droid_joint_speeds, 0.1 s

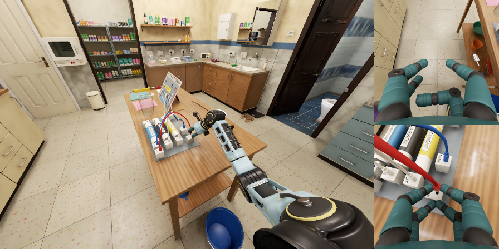R joints 31 26 3 83 38 -80 73, 637 -360 88, 60 18 -78, 24 -97 -3, 9, tips 18 -12 131, 19 13 130, -19 4 130, -19 -6 130. L joints 107 81 -84 111 -101 74 -59, 541 377 311, 67 1 -74, 0 -100 -1, 32, tips 19 24 131, 19 -24 131, -19 -37 131, -19 -22 84. Torso joints 654. Base. Head -29 35. Camera 131 -42 572, 72 -39 -58, -48 -88 0

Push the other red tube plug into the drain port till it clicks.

[0.02, -0.03, -0.02, -0.03, -0.09, -0.08, 0.16, 1.00, 0.000, 0.000, 0.000, 0.000, 0.000, 0.000, 0.000, 0.000, 0.000, 0.000, 0.000, 0.000, 0.00, 0.00, 0.00, 0.00, 0.00, 0.00, 0.00, 0.71, 0.000, 0.000, 0.000, 0.000, 0.000, 0.000, 0.000, 0.000, 0.000, 0.000, 0.000, 0.000, 0.000, 0.000, 0.000, 0.00, 0.00, 0.00]
